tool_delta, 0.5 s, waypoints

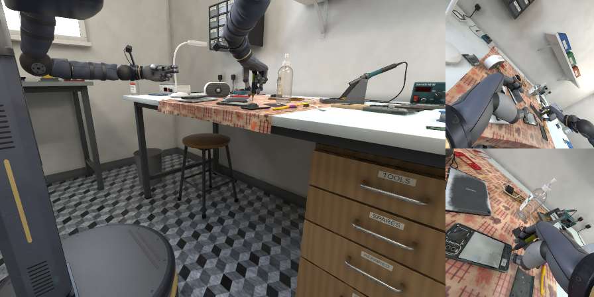R 116 40 885, 9 99 12, 74 -15 66, 23, tips 15 28 124, 24 66 125, 6 66 125, -10 40 66, -21 39 59. L -229 -49 1072, 85 0 -53, -53 0 -85, 35, tips 15 -22 124, 24 -72 125, 6 -72 125, -10 -40 66, -22 -39 59. Base. Camera 856, 0 29 96, 100 0 0

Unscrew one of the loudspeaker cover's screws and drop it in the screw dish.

R503499507498487584501t499500500i501500500m500501500r500500500l501500500 L499499501500500500499t500499500i500500500m500500500r500500500l500500499 B500500500
